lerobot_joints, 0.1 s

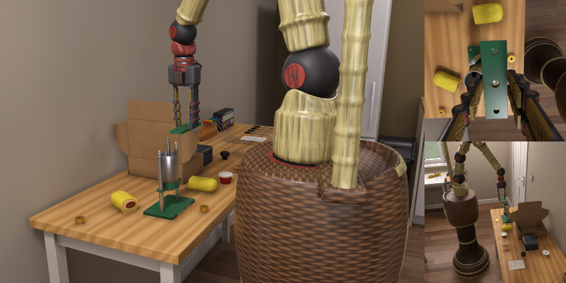R joints 38 14 12 118 -1 36 -113, 401 -293 1158, 0 -2 -100, -97 24 0, 39. Torso joints 412. Base. Camera 82 918 1432, 18 -95 -26, -98 -19 -1
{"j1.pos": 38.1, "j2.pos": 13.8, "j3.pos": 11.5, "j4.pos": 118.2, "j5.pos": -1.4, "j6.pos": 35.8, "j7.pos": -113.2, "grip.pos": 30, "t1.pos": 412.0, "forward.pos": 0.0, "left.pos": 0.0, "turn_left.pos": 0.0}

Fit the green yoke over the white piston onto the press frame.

{"j1.pos": 35.2, "j2.pos": 13.7, "j3.pos": 11.4, "j4.pos": 117.7, "j5.pos": -0.4, "j6.pos": 36.7, "j7.pos": -111.2, "grip.pos": 23, "t1.pos": 412.0, "forward.pos": 0.0, "left.pos": 0.0, "turn_left.pos": 0.0}
